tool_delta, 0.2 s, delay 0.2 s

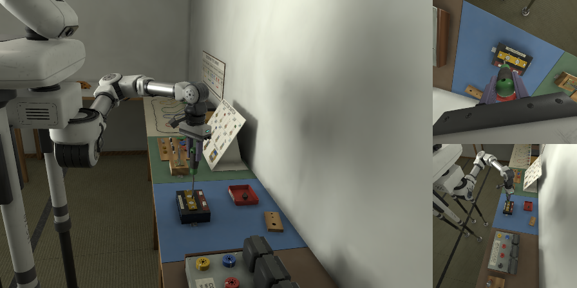R -47 460 1038, 1 100 -1, -76 1 65, 31. Base. Camera 709, 2 37 93, 100 -7 0

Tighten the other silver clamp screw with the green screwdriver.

R491518499501500404491 B500500500
